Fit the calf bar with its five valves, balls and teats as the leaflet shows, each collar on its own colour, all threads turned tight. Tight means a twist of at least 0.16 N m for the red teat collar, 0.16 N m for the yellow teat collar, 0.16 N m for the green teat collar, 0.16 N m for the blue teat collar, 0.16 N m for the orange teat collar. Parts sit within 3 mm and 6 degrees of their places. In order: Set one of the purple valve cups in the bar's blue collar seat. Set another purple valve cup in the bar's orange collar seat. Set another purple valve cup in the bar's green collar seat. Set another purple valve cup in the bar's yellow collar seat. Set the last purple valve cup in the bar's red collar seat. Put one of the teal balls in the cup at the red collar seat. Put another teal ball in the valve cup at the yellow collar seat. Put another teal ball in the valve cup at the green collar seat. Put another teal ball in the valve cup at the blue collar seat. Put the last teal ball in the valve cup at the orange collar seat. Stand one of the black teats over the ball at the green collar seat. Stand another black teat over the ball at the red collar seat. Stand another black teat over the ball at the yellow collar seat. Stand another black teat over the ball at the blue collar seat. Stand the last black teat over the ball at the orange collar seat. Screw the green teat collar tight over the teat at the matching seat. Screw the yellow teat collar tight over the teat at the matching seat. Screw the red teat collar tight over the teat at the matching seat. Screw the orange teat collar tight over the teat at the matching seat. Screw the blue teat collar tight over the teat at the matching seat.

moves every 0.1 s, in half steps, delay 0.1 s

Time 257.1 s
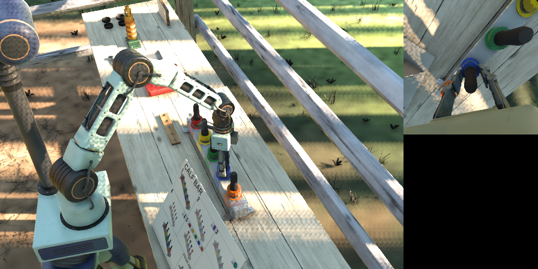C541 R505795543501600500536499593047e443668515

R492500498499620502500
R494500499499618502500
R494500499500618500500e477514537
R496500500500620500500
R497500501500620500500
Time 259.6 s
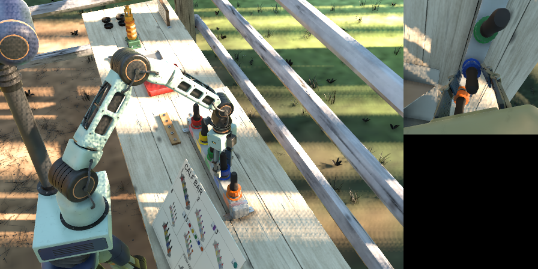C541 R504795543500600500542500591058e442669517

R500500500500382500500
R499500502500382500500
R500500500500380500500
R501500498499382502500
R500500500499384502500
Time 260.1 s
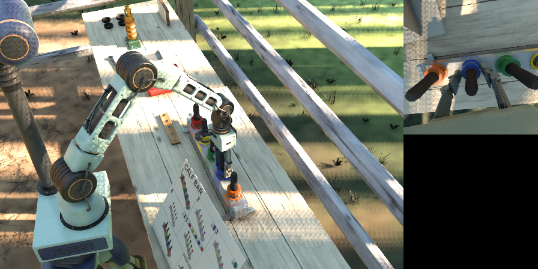C541 R505795543501600500445500584058e447668509

R499500502502382501500
R500500500502382501500
R500500500500380500500e518504473
R500502500500382500500
R498502499500384500500
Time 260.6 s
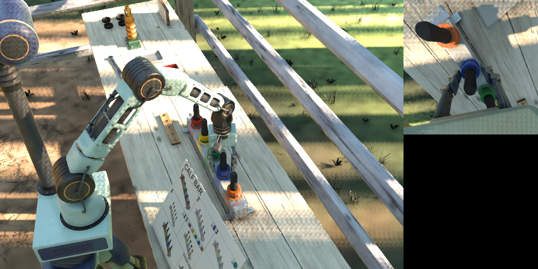C541 R505795543500600500401500486058e452668501

R499500497500384500500
R500498500500380500500
R499500502502382501500
R500502500501384503500
R500500500500382500500
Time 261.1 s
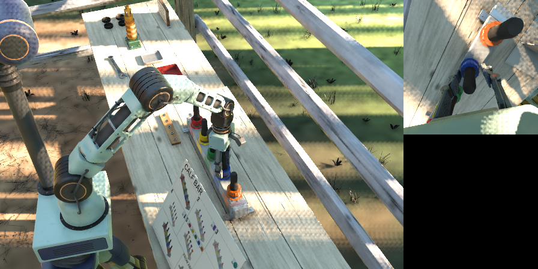C541 R504795543500600500469500405058e458671492

R501500503500382500500
R500500500500382500500
R500500500502392501483
R498500499502432501500
R500500500500476500500
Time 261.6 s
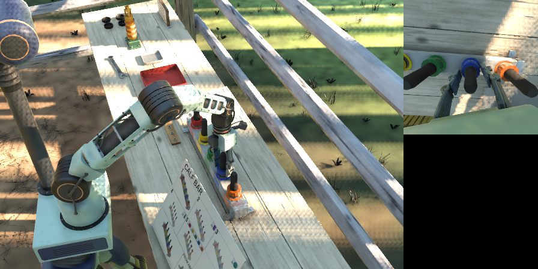C541 R504795543500600500567500425053e464675483

hold
hold
hold
R499500502500502500493
hold
hold
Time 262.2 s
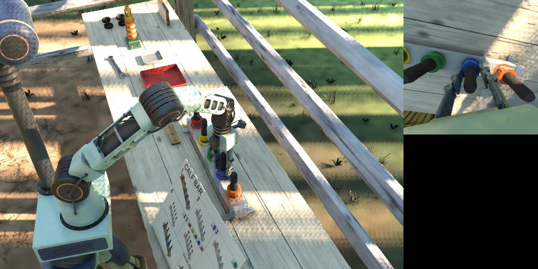C541 R505795543500600500570500428047e465676482

hold
R499500502500500500504
hold
hold
R499502502500546500500
R499502502500594500500
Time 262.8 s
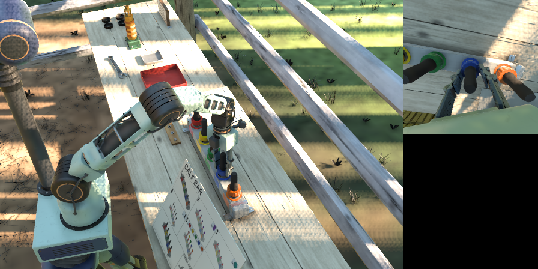C541 R505795543500600500570500428047e465676482

R499502502500610500500
R500502500500612500500
R500502500498610499500
R501502498498610499500e475486537
R502502496500610500500
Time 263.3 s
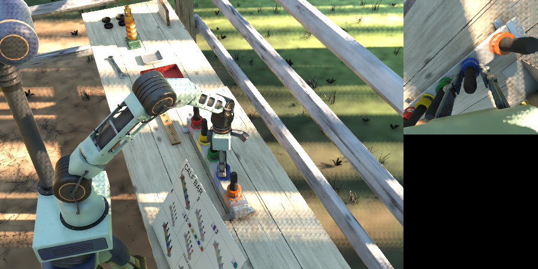C541 R504795544500600500480500402047e459672490

R500502496497612501500
R500502496497610501500
R499502493498610499500
R499502493497610501500
R497502492497610501500
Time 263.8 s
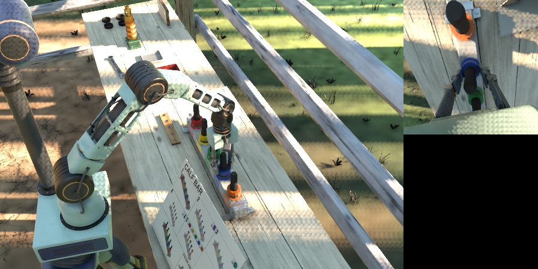C541 R505795544500600501402501478047e453669500

R497502492497610501500
R496502491497610501500
R495502493497610501500
R495502493498610504500
R493502492499612502500
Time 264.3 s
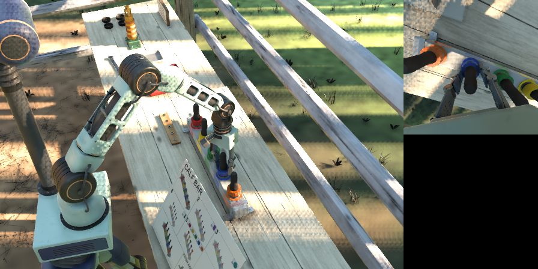C541 R505795544501600501425500566047e449668506

R492502494499610502500
R492502494498610504500
R491502496500610504500
R491502496501610503500
R492500498499610502500
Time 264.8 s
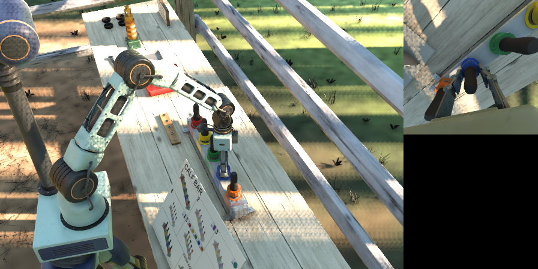C541 R506795543501600500520500598047e444669515

R492500498499610502500e477508537
R494500499500610500500
R494500499500610500500
R496500500500610500500
R496500500500612500500
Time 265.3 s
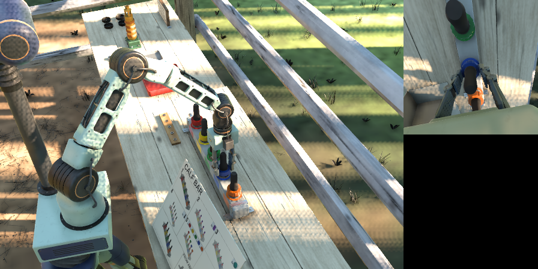C541 R505795543500600500595500532047e438671524

R497500501500608500500
R497500501500594500500
R499500502500582500500
R500500500500574500500
R500500500500570500500
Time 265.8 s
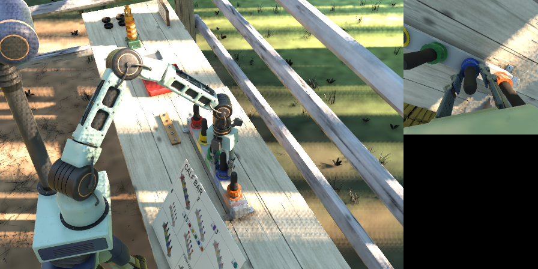C541 R504796543500600500578500437047e433676532

R502500501500558500500
R503500499500548500500
R503500499500540500500
R503500499500534500500
R503500499500530500500
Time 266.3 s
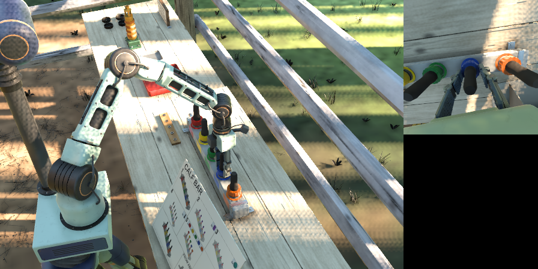C541 R504796543500600500539500408047e431678536

R503500499500528500500
R504500497500528500500e492510512
R504500497500528500500e488514519
R504500497500518500500
hold
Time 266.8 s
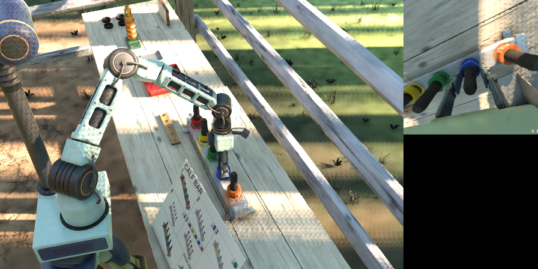C541 R504796544500600500515500401047e429680539

hold
R500500500
hold
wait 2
R500500500500500500511
hold
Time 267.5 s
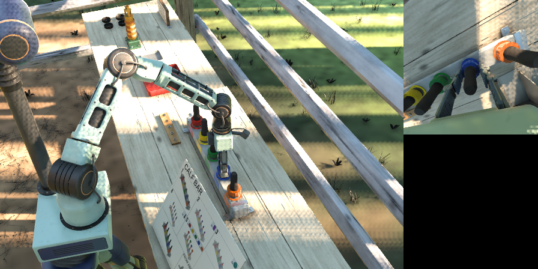C541 R504796544500600500513500401049e429681539

hold
hold
R500500500500496500500
R501500498500462500500
R502500496500418500500
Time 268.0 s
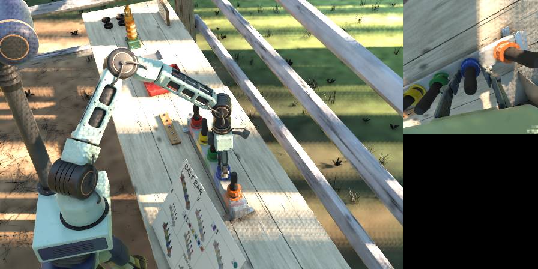C541 R504796544500600500518500402058e429681539

R502500496500396500500
R501500498500390500500
R502500501500390500500
R500500500502390501500
R500500500502390501500
